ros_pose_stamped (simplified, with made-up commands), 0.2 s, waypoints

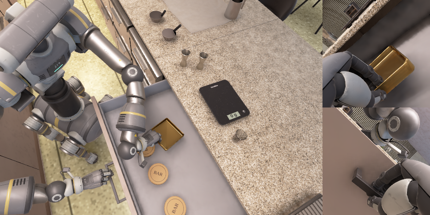R 585 -221 844, 36 43 -83, 52 64 56, 0, tips 13 38 102, 20 49 106, 5 49 106, -9 36 47, -18 35 42. L 693 13 845, 11 28 -95, -33 -90 -30, 0, tips 13 -36 103, 20 -45 106, 5 -45 105, -8 -35 47, -18 -35 43. Camera 822 -249 1705, -21 44 -87, 87 49 4
right_pose: {position: {x: 0.5855, y: -0.2211, z: 0.8440}, orientation: {x: 0.322, y: 0.900, z: 0.277, w: 0.099}}
right_gripper: {position: 0.0000}
right_thumb: {thumb_x: 0.0130, thumb_y: 0.0381, thumb_z: 0.1022}
right_index: {index_x: 0.0196, index_y: 0.0495, index_z: 0.1061}
right_middle: {middle_x: 0.0047, middle_y: 0.0494, middle_z: 0.1065}
right_ring: {ring_x: -0.0089, ring_y: 0.0358, ring_z: 0.0467}
right_little: {little_x: -0.0184, little_y: 0.0350, little_z: 0.0424}
left_pose: {position: {x: 0.6933, y: 0.0130, z: 0.8453}, orientation: {x: -0.973, y: 0.174, z: -0.028, w: 0.147}}
left_gripper: {position: 0.0000}
left_thumb: {thumb_x: 0.0134, thumb_y: -0.0358, thumb_z: 0.1034}
left_index: {index_x: 0.0200, index_y: -0.0455, index_z: 0.1056}
left_middle: {middle_x: 0.0050, middle_y: -0.0452, middle_z: 0.1052}
left_ring: {ring_x: -0.0083, ring_y: -0.0349, ring_z: 0.0473}
left_little: {little_x: -0.0184, little_y: -0.0350, little_z: 0.0428}

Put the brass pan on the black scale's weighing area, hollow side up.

right_pose: {position: {x: 0.5868, y: -0.2220, z: 0.8466}, orientation: {x: 0.322, y: 0.900, z: 0.277, w: 0.101}}
right_thumb: {thumb_x: 0.0160, thumb_y: 0.0671, thumb_z: 0.0822}
right_index: {index_x: 0.0171, index_y: 0.0349, index_z: 0.1009}
right_middle: {middle_x: 0.0047, middle_y: 0.0404, middle_z: 0.1025}
right_ring: {ring_x: -0.0091, ring_y: 0.0360, ring_z: 0.0464}
right_little: {little_x: -0.0181, little_y: 0.0350, little_z: 0.0424}
left_pose: {position: {x: 0.6916, y: 0.0142, z: 0.8523}, orientation: {x: -0.970, y: 0.186, z: -0.033, w: 0.150}}
left_thumb: {thumb_x: 0.0167, thumb_y: -0.0630, thumb_z: 0.0877}
left_index: {index_x: 0.0157, index_y: -0.0277, index_z: 0.0966}
left_middle: {middle_x: 0.0040, middle_y: -0.0299, middle_z: 0.0958}
left_ring: {ring_x: -0.0091, ring_y: -0.0357, ring_z: 0.0466}
left_little: {little_x: -0.0181, little_y: -0.0350, little_z: 0.0427}
